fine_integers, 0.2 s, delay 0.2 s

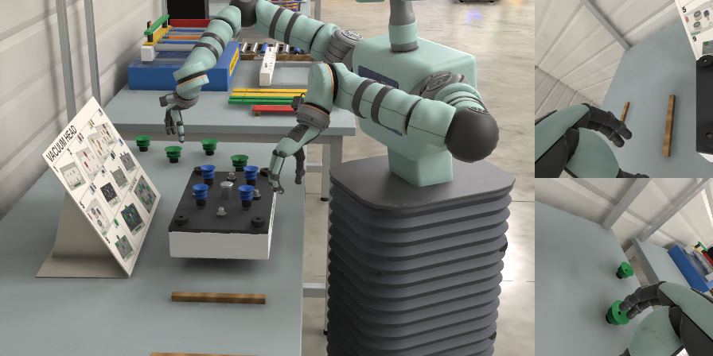R 507 -379 114, 0 1 -100, 8 -100 -1, 65, tips 12 0 104, 20 78 105, 5 78 105. L 472 290 218, 0 0 -100, -91 -41 0, 43, tips 13 -11 104, 20 -67 105, 5 -67 105. Base. Camera 1005 1497 750, -35 -86 -37, -93 38 0
50687,-37932,11380,-31338,-1260,15,6482,1246,43,10434,2050,7788,10521,526,7781,10524,47177,28983,21840,-26401,17000,53,4286,1252,-1150,10448,1993,-6668,10521,524,-6724,10521,0,0,0

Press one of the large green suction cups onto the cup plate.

49308,-46380,9170,-31388,1024,27,6459,1264,83,10427,2047,7808,10519,521,7852,10520,47194,28942,21836,-26400,16994,65,4304,1244,-1161,10449,1991,-6677,10519,522,-6771,10539,-2,-11,-2
